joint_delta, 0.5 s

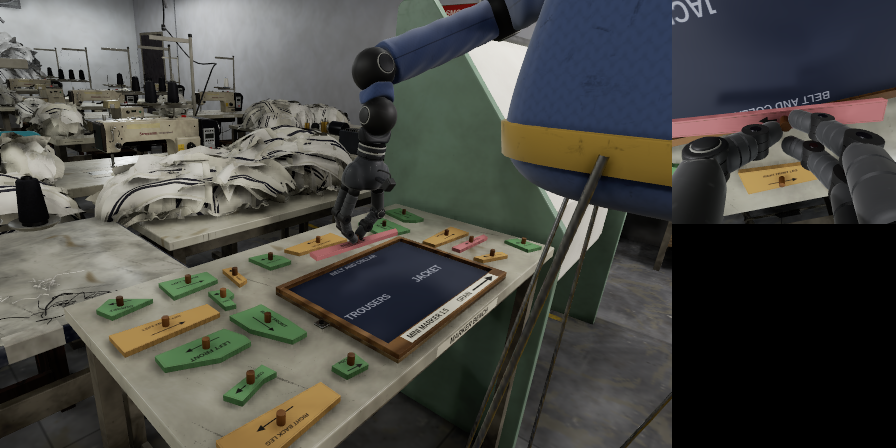R joints 79 47 -110 122 -67 -28 91, 577 -223 94, 13 1 -99, 32 95 5, 1, tips 0 -13 176, 15 14 178, -15 8 177. Torso joints 901. Base. Camera 47 505 427, 59 -73 -33, -76 -64 5

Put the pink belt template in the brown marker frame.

R476422503465518491430499t500502499i500496499m500500500 B500500500
